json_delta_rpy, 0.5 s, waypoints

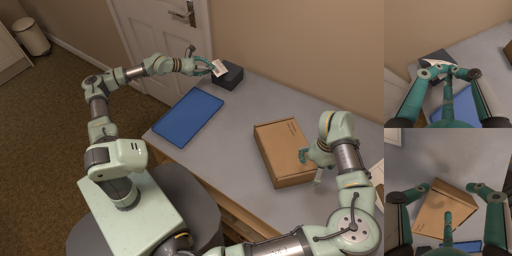R 561 -196 126, 0 0 -100, -89 46 0, 81, tips 0 -49 147, 42 24 147, -41 24 146. L 613 419 157, 85 -32 -41, -11 -88 46, 0, tips 0 7 146, 6 -2 146, -6 -3 147. Base. Camera 62 -367 978, 27 55 -79, 79 -59 -14

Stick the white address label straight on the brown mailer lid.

{"right": {"position": {"x": 0.0, "y": -0.1, "z": -0.1}, "grip": 0.54, "thumb": {"thumb_x": 0.0, "thumb_y": 4.0, "thumb_z": 0.0}, "index": {"index_x": -4.0, "index_y": -2.0, "index_z": 0.0}, "middle": {"middle_x": 4.0, "middle_y": -2.0, "middle_z": 0.0}}, "left": {"position": {"x": -2.4, "y": -26.8, "z": 4.4}, "rotation": {"roll": -0.9, "pitch": 1.0, "yaw": -1.1}, "thumb": {"thumb_x": 0.0, "thumb_y": -8.3, "thumb_z": -4.2}, "index": {"index_x": -11.4, "index_y": 5.1, "index_z": -7.0}, "middle": {"middle_x": 13.1, "middle_y": 7.1, "middle_z": -8.1}}, "base": {"forward": 0.0, "left": -0.1, "turn_left": 0.0}}
